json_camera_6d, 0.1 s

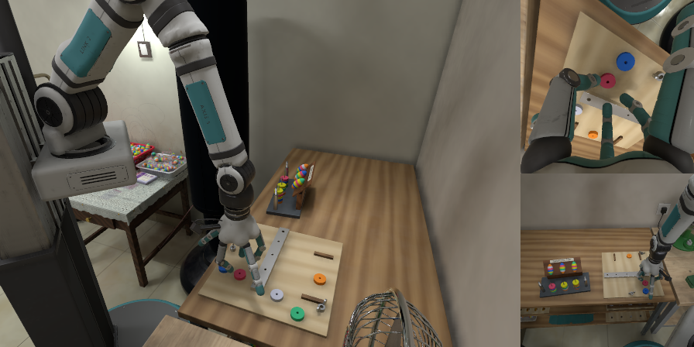R -54 224 753, 0 88 47, 70 -33 63, 44, tips 0 -30 147, 112 -36 130, 17 24 147, -17 24 147, -113 -37 129. Camera 612, 1 -89 -46
{"arm": {"position": [-0.054, 0.224, 0.753], "rotation": [-0.709, -0.332, 0.622, 0.705, -0.331, 0.628], "gripper": 0.044, "thumb": [0.000, -0.030, 0.147], "index": [0.112, -0.036, 0.130], "middle": [0.017, 0.024, 0.147], "ring": [-0.017, 0.024, 0.147], "little": [-0.113, -0.037, 0.129]}}

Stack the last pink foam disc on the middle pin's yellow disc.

{"arm": {"position": [-0.054, 0.229, 0.756], "rotation": [-0.709, -0.332, 0.622, 0.705, -0.331, 0.627], "gripper": 0.044, "thumb": [0.000, -0.030, 0.147], "index": [0.113, -0.036, 0.129], "middle": [0.018, 0.024, 0.147], "ring": [-0.018, 0.025, 0.146], "little": [-0.113, -0.037, 0.129]}}
